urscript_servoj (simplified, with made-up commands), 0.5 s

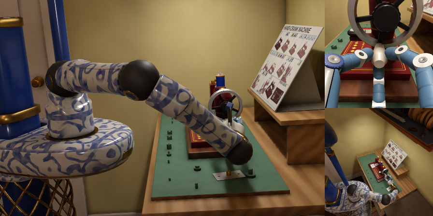R joints 26 82 44 82 34 73 -16, 471 259 124, -38 92 -1, 80 33 -50, 19, tips 0 -17 146, 16 9 146, -14 8 146. Torso joints 518. Base. Camera 797 -922 482, -41 88 -23, 91 40 -7
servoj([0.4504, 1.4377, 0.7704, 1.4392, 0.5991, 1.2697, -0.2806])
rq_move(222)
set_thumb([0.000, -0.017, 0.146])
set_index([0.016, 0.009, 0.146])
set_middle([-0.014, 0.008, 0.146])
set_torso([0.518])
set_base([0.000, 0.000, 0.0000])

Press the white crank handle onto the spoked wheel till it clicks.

servoj([0.4418, 1.4349, 0.7774, 1.4594, 0.6074, 1.2435, -0.2870])
rq_move(249)
set_thumb([0.000, -0.005, 0.140])
set_index([0.001, 0.000, 0.138])
set_middle([0.001, 0.000, 0.138])
set_base([0.000, 0.000, -0.0007])
